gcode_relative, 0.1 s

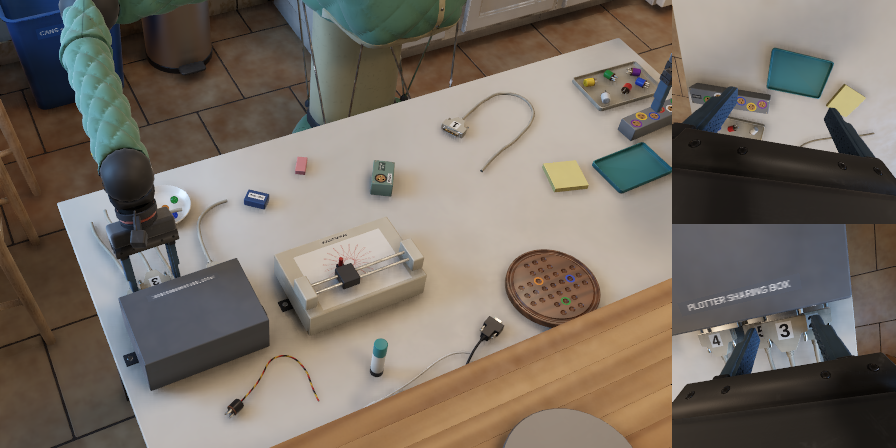R 674 -868 71, 34 0 -94, -1 -100 0, 66. L 782 216 200, 0 0 -100, 0 -100 0, 110. Camera 1605 -1052 1283, -57 33 -75, 46 89 5

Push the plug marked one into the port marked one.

T1 G91 G1 X-7.6 Y10.2 Z17.1 A0.1 B0.0 C-1.0 S83.9
